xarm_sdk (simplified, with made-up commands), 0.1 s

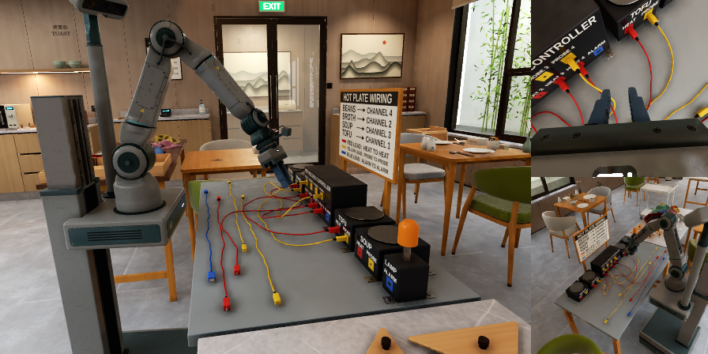R 546 -31 151, 44 -22 -87, -45 -89 0, 26. Base. Camera 434 -1094 441, 4 97 -24, 100 -5 -3
arm.set_servo_cartesian([545.7, -30.8, 151.1, 179.8, -29.4, -26.5])
arm.set_gripper_position(200)
base.move(0.0, 0.0, 0.0)

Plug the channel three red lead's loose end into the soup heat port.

arm.set_servo_cartesian([518.7, -76.2, 150.7, 179.4, -29.5, -36.3])
